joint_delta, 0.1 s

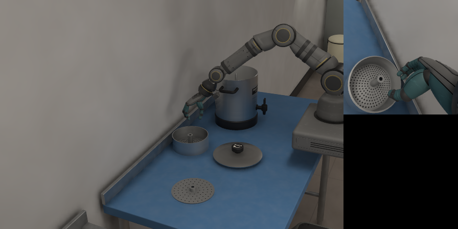R joints 6 48 21 83 -7 16 -17, 614 135 136, -1 0 -100, 89 45 -1, 37, tips 13 15 105, 17 64 105, 4 64 105. Torso joints 578. Base. Camera -183 1693 1005, 45 -78 -44, -88 -48 -6

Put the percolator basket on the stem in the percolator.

R434571457443494471534501t500500500i500500500m500501500 B500500500
